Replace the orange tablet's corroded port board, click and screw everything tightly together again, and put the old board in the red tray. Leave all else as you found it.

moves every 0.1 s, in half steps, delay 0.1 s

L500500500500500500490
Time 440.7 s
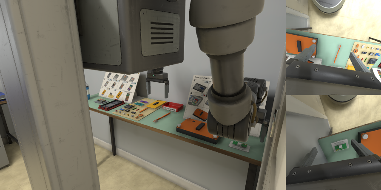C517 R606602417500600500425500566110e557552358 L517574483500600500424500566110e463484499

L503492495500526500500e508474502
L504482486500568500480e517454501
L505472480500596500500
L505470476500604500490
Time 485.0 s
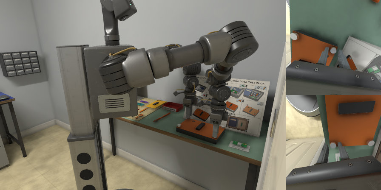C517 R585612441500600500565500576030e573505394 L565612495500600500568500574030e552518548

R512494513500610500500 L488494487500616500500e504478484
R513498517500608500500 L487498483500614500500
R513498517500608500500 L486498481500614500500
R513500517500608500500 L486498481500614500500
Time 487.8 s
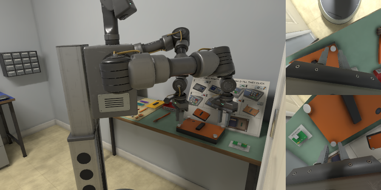C517 R604611464500600500449500586030e570522418 L546611472500600500477500597030e554500517

hold
R500510500 L499510498
R500524500 L499524498
R500528500 L500528500
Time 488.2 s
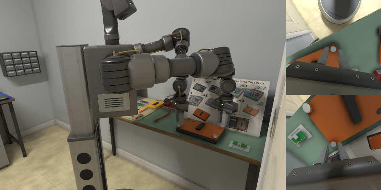C517 R604613464500600500449500586030e570524418 L546613472500600500477500597030e555502516

R500520500500500500470 L500522500500500500470
R500510500 L498510501
hold
L498500501
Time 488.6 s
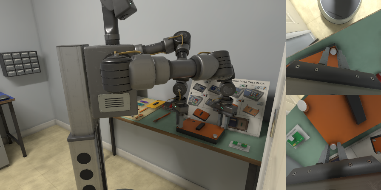C517 R604616464500600500449500586019e569526419 L546616472500600500477500597019e556504516

L500500500500498500500
R500500500500464500500 L500500500500464500500
R500500500500416500500 L500500500500416500500e502508506
R500500500500388500500 L500500500500388500500
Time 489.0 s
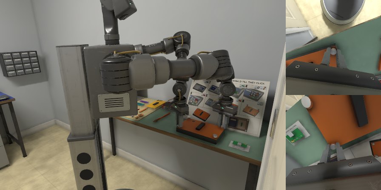C517 R604616465500600500427500568018e569524419 L546616472500600500450500587018e556505517

R500500500500380500500 L500500500500380500500
R499500498500378500500 L500500500500378500500e502514514
R499500498500380500500e500486500 L500500500500378500500
R499500498500378500500e501496498 L500500500500378500500
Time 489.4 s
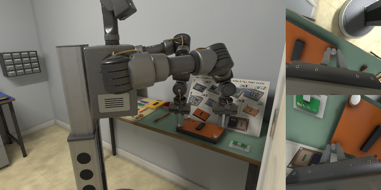C517 R604616465500600500401500486018e569520420 L546616472500600500401500516018e556508519

R499500498500378500500e501500498 L500500500500378500500
R500500500500378500500e502498499 L500500500500378500500
R502500499500378500500e499502502 L500500500500378500500
R502500499500380500500e499502502 L498500501500378500500
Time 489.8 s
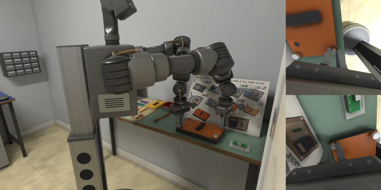C517 R603616464500600500450500413018e569520420 L546616472500600500426500432018e557512521

R502500499499380498500e498502501 L498500501500380500500
R502500499499378498500e500498500 L498500501500380500500
R502500499500378500500e502500499 L498502501500378500500
R502500499500378500500e502498499 L498502501500378500500
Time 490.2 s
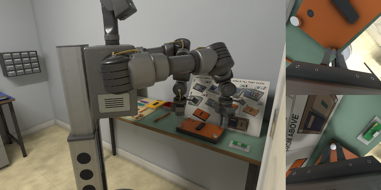C517 R603616464500600500536500407018e569520420 L546616472500600500507500400018e557515523

R502500499500380500500e502502499 L498502501500378500500
R502500499500380500500e502500499 L500502500498378501500
R500500500500378500500e500502500 L500502500498380501500
R500500500500378500500e503498497 L500502500500380500500
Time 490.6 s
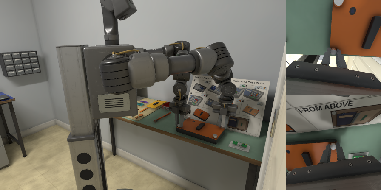C517 R604616464500600500595500470018e569520420 L546616472500600500582500443018e557518525

R500500500500378500500e503498497 L500502500501378502500
R500500500500378500500e500500500 L500502500500376500500
R500500500500380500512 L500502500500380500512
R500500500500412500500 L500502500500414500500
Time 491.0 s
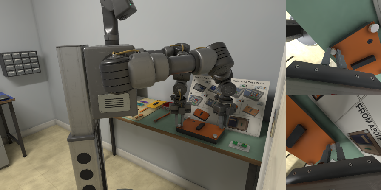C517 R604616464500600500584500555022e569519420 L546616472500600500596500528018e557521526

R500500500500462500500 L500502500500460500500
R500500500500492500500
R500500500500502500500 L500500500500502500500
R500500500500536500500 L499498498500538500500
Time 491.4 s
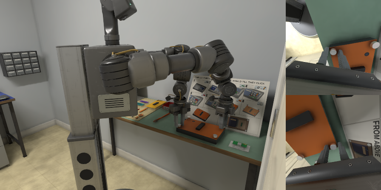C517 R604616464500600500573500568030e568517420 L546616472500600500590500544030e557522526

R500500500500584500500 L498498501500584500500e500482494
R500500500500614500500e507532490 L500500500500614500500
R500500500500622500500 L499500498500622500500
R498502501500622500500 L498500499500622500500
